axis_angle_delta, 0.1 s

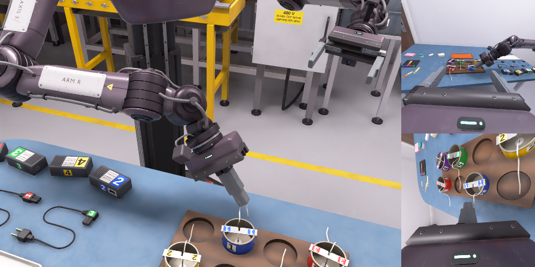R 554 -7 75, 57 33 -75, -41 -68 -61, 0. L 442 267 246, 57 -80 -20, -81 -59 4, 110. Camera 984 -258 597, -75 29 -60, 37 93 -1

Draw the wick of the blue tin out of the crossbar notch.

right position: -0.4 0.2 -2.0; rotation: 0.59 -0.79 0.18 0.1
left position: 0.0 0.0 0.0; rotation: 0.82 -0.51 0.25 0.1
